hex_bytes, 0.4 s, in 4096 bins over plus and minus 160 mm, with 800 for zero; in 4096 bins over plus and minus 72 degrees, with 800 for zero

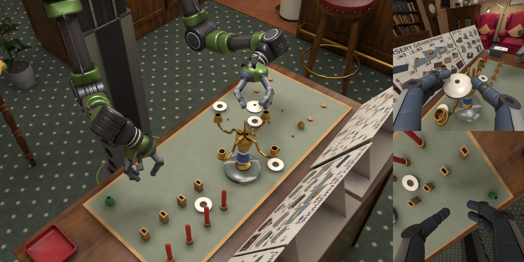R -195 949 742, -1 100 -3, -98 -2 -19, 31, tips 0 -25 145, 12 24 146, -12 24 147. L 147 841 923, -7 34 -94, -98 15 13, 42, tips 0 32 145, 12 -22 145, -12 -33 147. Base. Camera 1112, -3 72 69, 100 4 0

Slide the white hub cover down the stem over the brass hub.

805806803800800800C08800800800800800800800800800924825A457BC81182DC8E800800800800800800800800800800800800
